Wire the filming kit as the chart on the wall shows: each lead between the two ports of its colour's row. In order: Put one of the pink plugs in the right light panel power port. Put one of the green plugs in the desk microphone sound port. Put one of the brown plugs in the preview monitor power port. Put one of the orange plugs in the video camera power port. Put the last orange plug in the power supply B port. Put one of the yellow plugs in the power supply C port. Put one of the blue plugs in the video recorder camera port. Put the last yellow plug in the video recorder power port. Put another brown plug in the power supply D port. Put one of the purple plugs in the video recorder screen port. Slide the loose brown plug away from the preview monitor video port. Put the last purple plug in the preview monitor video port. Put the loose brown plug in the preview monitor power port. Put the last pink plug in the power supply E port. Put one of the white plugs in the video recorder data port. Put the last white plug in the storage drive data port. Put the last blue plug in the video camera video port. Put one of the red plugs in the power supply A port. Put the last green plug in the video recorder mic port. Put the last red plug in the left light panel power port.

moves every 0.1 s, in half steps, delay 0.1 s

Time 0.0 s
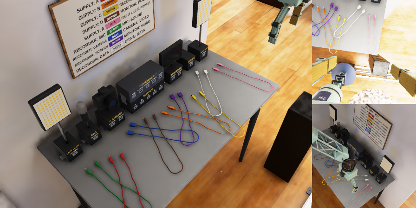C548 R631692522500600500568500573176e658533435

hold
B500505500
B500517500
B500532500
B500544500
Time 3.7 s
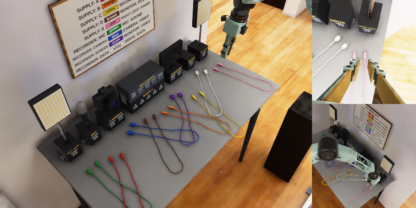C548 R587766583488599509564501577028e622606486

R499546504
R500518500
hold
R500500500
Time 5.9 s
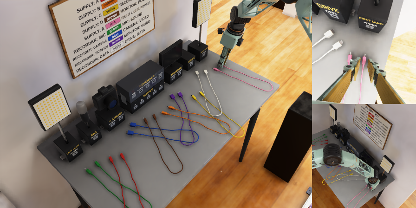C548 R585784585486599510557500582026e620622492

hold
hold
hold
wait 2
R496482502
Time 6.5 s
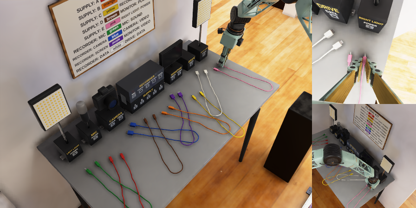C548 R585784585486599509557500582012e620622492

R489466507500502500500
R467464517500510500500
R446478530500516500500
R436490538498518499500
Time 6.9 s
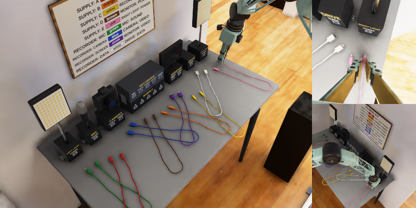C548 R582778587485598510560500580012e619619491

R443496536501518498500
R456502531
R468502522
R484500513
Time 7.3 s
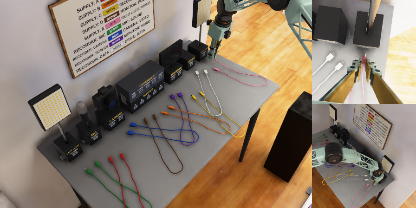C548 R570777594489599510568501573012e611628492

hold
hold
hold
R496500502
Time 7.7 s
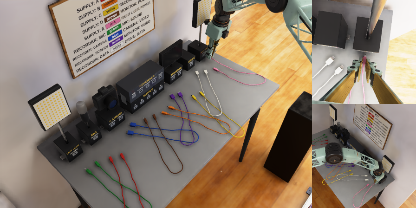C548 R568777596488599512568500573012e610629492

R492500506
R488502511
R488502511
R492500506502500501500
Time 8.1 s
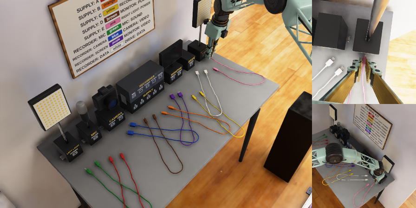C548 R566777597488599511568500573012e609632493

hold
hold
R492500509
R487500512
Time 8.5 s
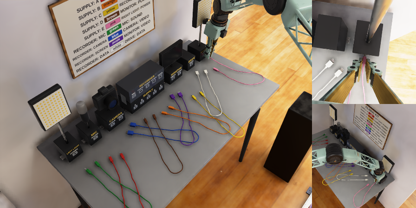C548 R565777597487599511568500573012e609632493

R486500514
R486500514
hold
hold
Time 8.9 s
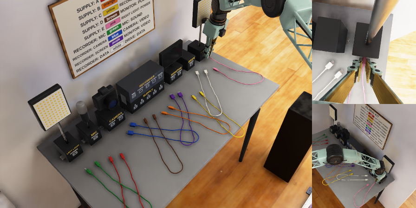C548 R564777599488599510568501573012e608635493

R495500506
R499500502
R500500500
R501500498
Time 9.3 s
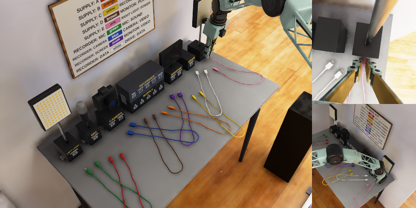C548 R564777599487599511568500573012e609634493

hold
hold
R501500498500500500516
hold
hold
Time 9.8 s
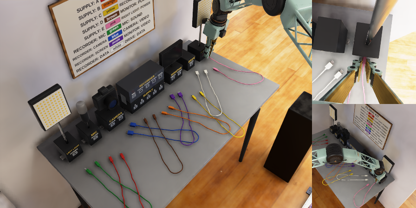C548 R564777599487598512568500573012e609633493

hold
hold
hold
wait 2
R500482487
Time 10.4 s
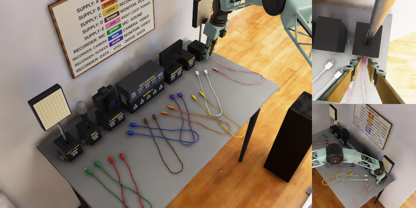C548 R565777598487598512568500573028e609633493

R496466471
R474468447
R449486428
R435500416
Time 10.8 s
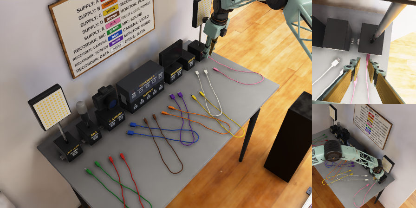C548 R563772592487598513568500573028e608623489

R435498413
R435500416496502499500
R434502417
R434502417
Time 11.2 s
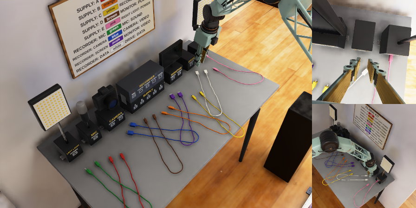C548 R548772573487598513569499572028e597613480

R435502416
R435500416
R435500416497500500500
R435502416
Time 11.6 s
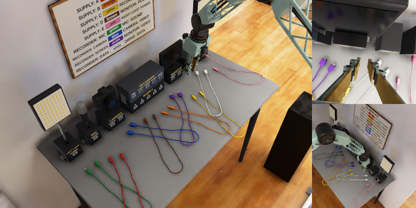C548 R533772555487598513569500572028e587607471

R434500417
R435502416497500500500
R432502416
R435500416
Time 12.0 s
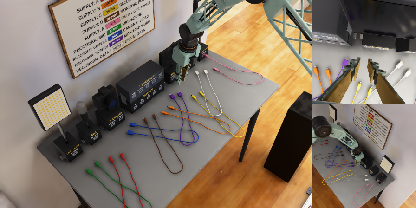C548 R519772536487598513570500572028e576602461

R434500417
R435500416
R433502415
R435502416497500500500
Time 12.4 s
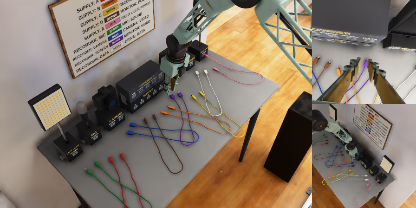C548 R504772518487598513570500572028e566599451

R434502417
R435500416
R433500415499500502500
R435502416
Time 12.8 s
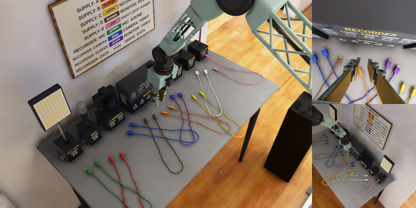C548 R488773497488598513570500572028e553598436

R435502416
R434500417
R434500417497502500500
R435502416
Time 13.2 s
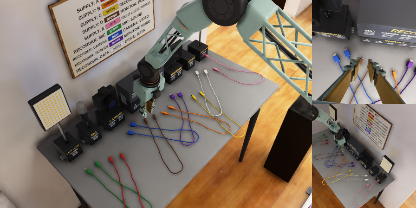C548 R475773480488598513570500571028e546598427

R433502415499500502500
R433502415
R434502417
R435502416
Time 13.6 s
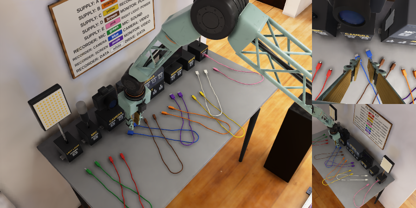C548 R458773460488598513571500571028e534600411

R433500415
R434500417
R435502416499500502500
R435502416
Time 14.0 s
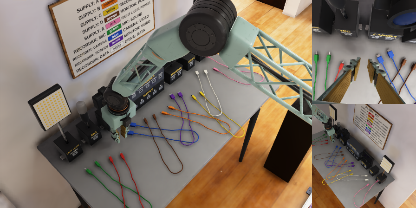C548 R446774443488599513571499570028e528603402

R435502416
R437502420
R440500425
R453500441
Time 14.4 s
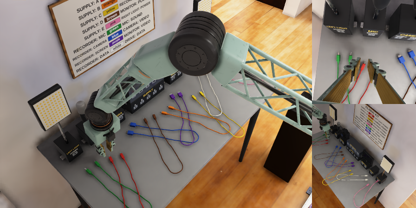C548 R431774425489599512571499570028e521608389

R470502461499500502500
R486502483
R494500495
hold
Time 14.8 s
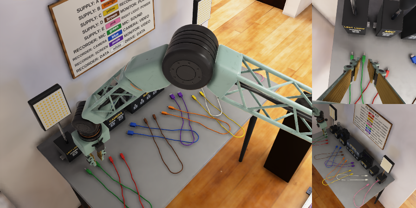C548 R424774416489599513571499570028e518611383

hold
R499522502
R497542503
R497550503500498500500
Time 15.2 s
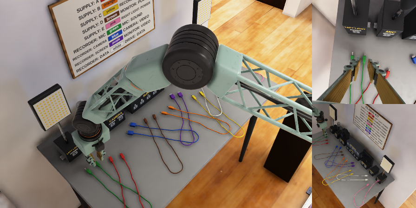C548 R424775416488599512571500570028e517612383

R500540503
R499522502
hold
hold
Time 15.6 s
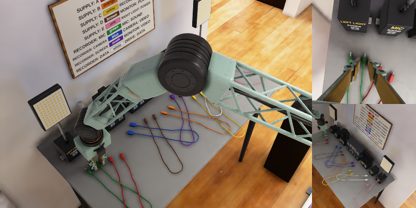C548 R423784416488599512571500571028e515618384

R500498500502500501472
hold
hold
hold
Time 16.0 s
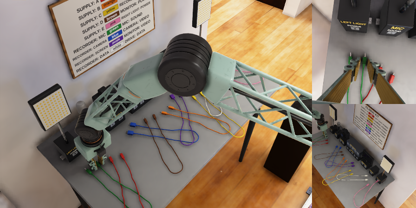C548 R423784416488598512571500571021e515618384

hold
hold
hold
hold
R502480507
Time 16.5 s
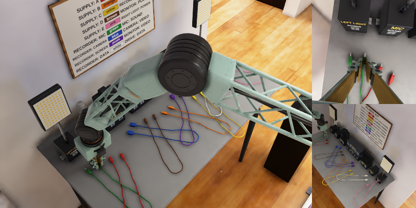C548 R423784416487598513571500571012e515618384

R504462520
R510462550498498499500
R511480583498496499500
R512494594
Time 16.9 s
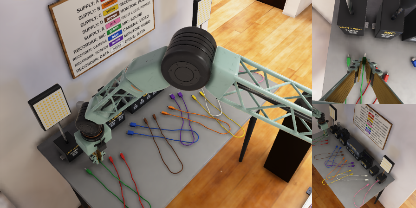C548 R424778421487598513570500571012e517614387

R507496587499498502500
R495498564
R488500542
R490500521504500501500
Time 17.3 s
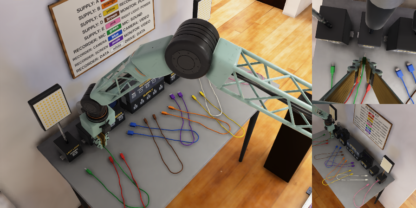C548 R425777440487599510568501573012e520617399

hold
hold
hold
hold
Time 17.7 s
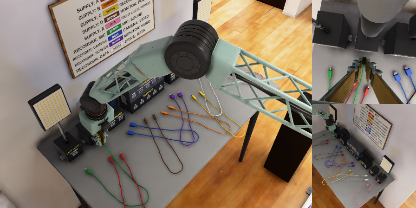C548 R424777442487598512568500573012e520618399

R497502503
R495502506
R492502509
R491500508
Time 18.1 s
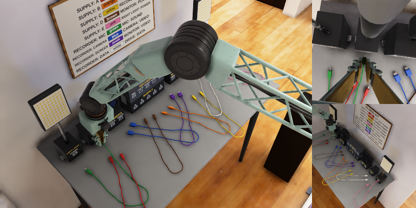C548 R423777443487598512568500573012e520619400

R492500506
hold
hold
hold
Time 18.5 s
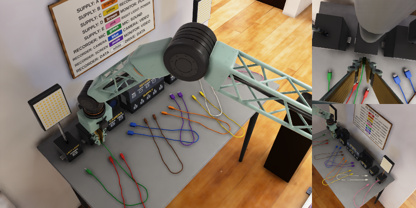C548 R422777444487598512568500573012e519620400

R491500508
R483500517
R482500519
R486502514
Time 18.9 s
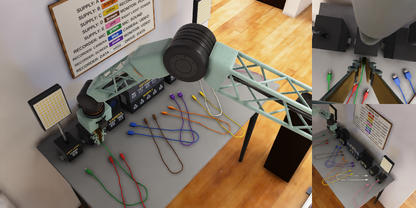C548 R421777445488599511568500573012e519622401

hold
hold
R495502503
R500502500
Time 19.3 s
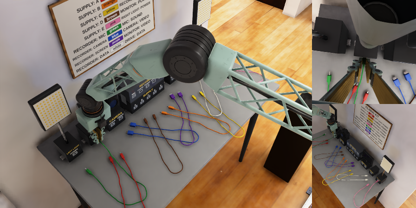C548 R420777446488599511568500573012e519623401

R501502498
R504500498
hold
hold
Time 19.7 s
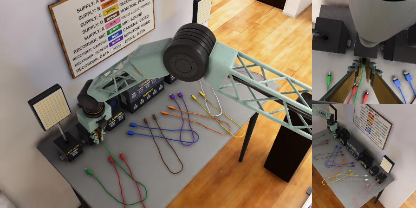C548 R420777446486598512568501573012e519622401

R504500498501502498516
hold
hold
R501500498498500499500
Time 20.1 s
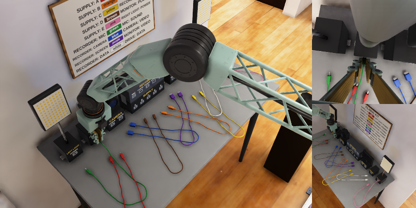C548 R421777446487598513569500573014e519622401

hold
hold
hold
hold
